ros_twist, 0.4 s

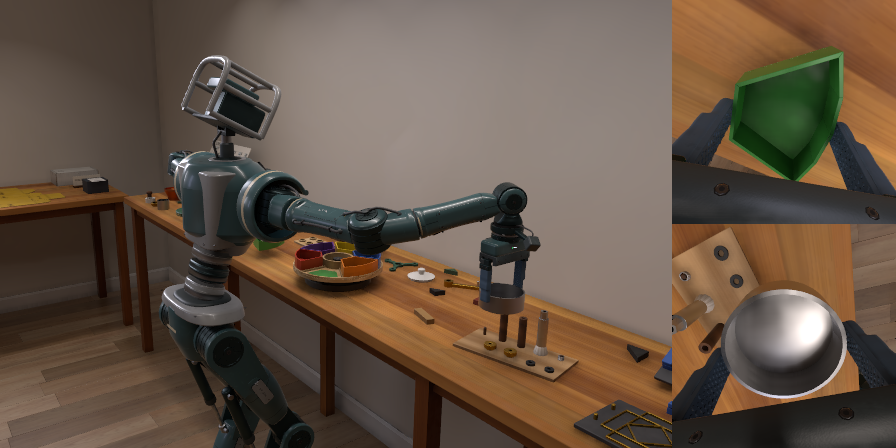R 333 -713 1048, 0 1 -100, -100 1 0, 97. L 344 355 932, 0 0 -100, 27 -96 0, 84. Base. Camera -716 -1542 1530, 57 79 -25, 81 -58 0

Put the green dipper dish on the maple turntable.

right_twist: {linear: {x: 0.000, y: 0.000, z: 0.000}, angular: {x: 0.00, y: 0.00, z: 0.00}}
right_gripper: {position: 0.087}
left_twist: {linear: {x: -0.019, y: -0.187, z: 0.145}, angular: {x: 0.01, y: 0.00, z: -0.59}}
left_gripper: {position: 0.075}
cmd_vel: {linear: {x: 0.000, y: 0.000}, angular: {z: 0.000}}
